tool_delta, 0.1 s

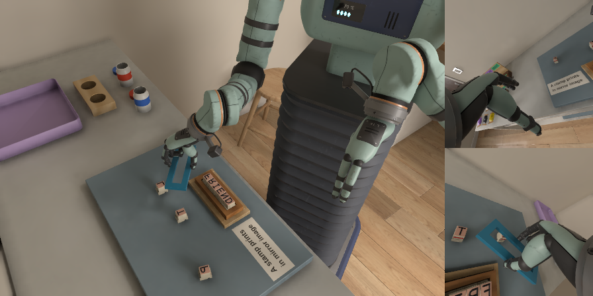R -104 625 557, -1 100 0, -99 -1 14, 28, tips 12 11 105, 14 66 105, 6 36 55. L 221 474 394, 0 100 0, 53 0 85, 81, tips 13 10 103, 18 -89 104, 3 -90 105. Base. Camera 735, 0 71 70, 100 0 0

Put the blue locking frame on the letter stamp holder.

R515448502501500452485t504541486i504461484m500500499 L501499500500500500500 B500500500
